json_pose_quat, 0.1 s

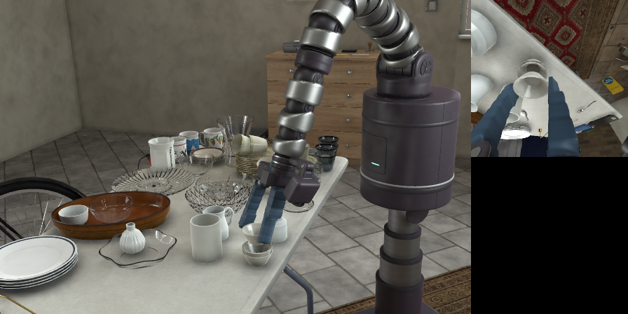R 623 221 90, 36 8 -93, -13 99 4, 78. Camera 1128 1322 707, -35 -88 -31, -92 38 -4
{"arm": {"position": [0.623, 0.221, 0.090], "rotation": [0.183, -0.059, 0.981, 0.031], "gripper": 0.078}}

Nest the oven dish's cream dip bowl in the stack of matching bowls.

{"arm": {"position": [0.624, 0.221, 0.069], "rotation": [0.186, -0.059, 0.980, 0.031], "gripper": 0.066}}
